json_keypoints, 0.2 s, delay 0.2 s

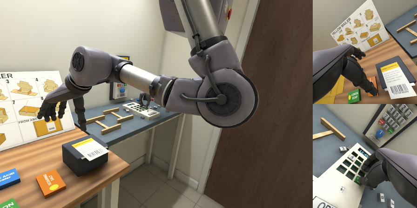R 347 -348 47, 0 0 -100, 99 -14 0, 25, tips 15 27 124, 22 66 126, 5 67 126, -11 40 66, -27 37 59. L 261 300 188, 0 0 -100, -100 0 0, 96, tips 15 12 123, 26 -105 124, 5 -106 125, -16 -106 122, -40 -102 103. Base. Camera -161 618 443, 38 -87 -32, -89 -43 13
{"right": {"points": [346.8, -347.8, 167.4, 325.0, -344.9, 47.4, 369.2, -351.3, 47.5], "thumb": [15.3, 26.9, 124.3], "index": [22.2, 66.4, 125.6], "middle": [5.0, 66.7, 125.7], "ring": [-11.3, 40.1, 65.6], "little": [-27.0, 37.3, 59.2]}, "left": {"points": [260.5, 299.8, 308.2, 202.6, 299.9, 188.2, 318.6, 299.9, 188.3], "thumb": [15.0, 12.0, 123.1], "index": [25.9, -105.4, 124.4], "middle": [5.0, -106.2, 125.3], "ring": [-16.1, -106.3, 121.7], "little": [-39.7, -102.0, 103.2]}, "base": [0.0, 0.0, 0.000]}

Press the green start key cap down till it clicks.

{"right": {"points": [343.3, -347.6, 156.8, 321.5, -344.8, 36.7, 365.5, -351.2, 36.8], "thumb": [15.1, 26.2, 124.3], "index": [22.2, 66.9, 124.8], "middle": [5.0, 66.4, 125.7], "ring": [-11.5, 40.3, 65.0], "little": [-27.0, 37.3, 59.0]}, "left": {"points": [260.0, 299.8, 308.0, 202.0, 299.9, 188.0, 318.0, 299.9, 188.0]}}
